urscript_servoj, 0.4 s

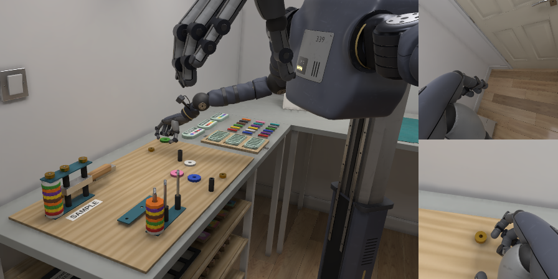R joints -34 43 23 95 35 -32 62, 383 -566 910, 39 26 -88, 56 -83 0, 36, tips 15 12 112, 15 82 112, 6 44 74, -10 41 66, -22 39 59. L joints 70 74 -30 107 79 -98 25, 480 414 1362, 0 0 -100, -100 0 0, 96, tips 15 12 123, 21 -106 124, 4 -106 125, -13 -107 122, -28 -104 102. Torso joints 871. Camera 623 767 1423, -29 -89 -35, -96 29 4
servoj([-0.5961, 0.7521, 0.3933, 1.6569, 0.6075, -0.5583, 1.0853]) # right
rq_move(160) # right
set_thumb([0.015, 0.012, 0.112]) # right
set_index([0.015, 0.082, 0.112]) # right
set_middle([0.006, 0.044, 0.074]) # right
set_ring([-0.010, 0.041, 0.066]) # right
set_little([-0.022, 0.039, 0.059]) # right
servoj([1.2239, 1.3000, -0.5246, 1.8738, 1.3752, -1.7040, 0.4331]) # left
rq_move(0) # left
set_thumb([0.015, 0.012, 0.123]) # left
set_index([0.021, -0.106, 0.124]) # left
set_middle([0.004, -0.106, 0.125]) # left
set_ring([-0.013, -0.107, 0.122]) # left
set_little([-0.028, -0.104, 0.102]) # left
set_torso([0.871])

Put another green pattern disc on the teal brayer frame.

servoj([-0.5343, 0.8048, 0.4050, 1.3785, 0.7171, -0.4630, 1.0478]) # right
rq_move(159) # right
set_index([0.015, 0.081, 0.112]) # right
set_middle([0.006, 0.043, 0.074]) # right
set_little([-0.021, 0.039, 0.059]) # right
servoj([1.2244, 1.2995, -0.5248, 1.8727, 1.3747, -1.7041, 0.4324]) # left
